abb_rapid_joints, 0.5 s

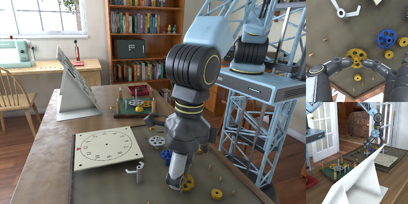R joints -40 44 -15 93 15 46 160, 672 358 41, 0 0 -100, -78 -62 0, 23, tips 0 -24 158, 30 124 157, 0 22 160, -30 124 157. Torso joints 475. Base. Camera 912 663 396, -42 -83 -38, -89 45 2
MoveAbsJ [-40.4,43.9,-15.2,93.3,15.1,45.6,160.0], vmax, fine, tool0;
g_MoveTo 22.8;
Set_thumb [0.0,-24.3,158.1];
Set_index [30.3,124.4,157.4];
Set_middle [0.0,21.8,159.6];
Set_ring [-30.3,124.5,157.0];
Set_torso [474.8];
Set_base [0.0,0.0,0.0];

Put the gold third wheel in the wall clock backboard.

MoveAbsJ [-40.4,44.0,-15.2,93.2,15.1,45.6,160.0], vmax, fine, tool0;
g_MoveTo 12.8;
Set_thumb [0.0,-19.3,158.1];
Set_index [30.3,124.6,157.3];
Set_middle [0.0,16.5,159.8];
Set_ring [-30.3,124.4,157.0];
